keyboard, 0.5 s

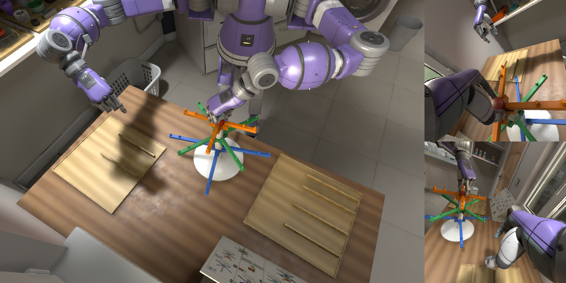R -303 602 497, 25 97 7, 63 -10 -77, 29, tips 15 16 125, 15 77 125, 6 43 74, -10 40 66. L 17 633 462, -1 100 0, 98 1 20, 17, tips 20 -25 124, 14 -69 125, 7 -45 63, -10 -43 56. Base. Camera 918, -1 86 51, 100 1 0

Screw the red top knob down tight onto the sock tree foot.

L> z10 thumb -4 9 0 index 0 -9 1 middle 0 1 6 ring 0 2 5
